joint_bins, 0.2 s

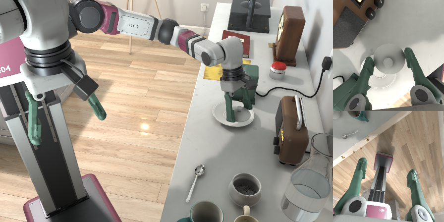R joints 114 7 6 -157 115 -159, 529 9 392, 0 0 -100, 0 -100 0, 100. L joints 6 67 93 62 -78 16, 429 554 102, 33 7 -94, 19 -98 0, 77. Torso joints 795. Camera 960 -63 753, -65 41 -64, 54 84 0

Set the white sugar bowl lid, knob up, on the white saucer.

128 128 128 128 128 128 255 95 152 129 150 161 129 180 128
